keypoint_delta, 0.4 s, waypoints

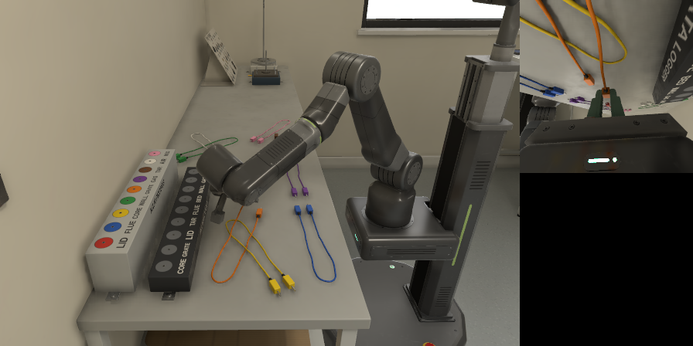R -38 516 839, 20 74 65, -96 0 29, 13. Base. Camera 567, 0 46 89, 100 0 0

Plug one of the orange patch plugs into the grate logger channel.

R496439479453544443482537446 B500500500
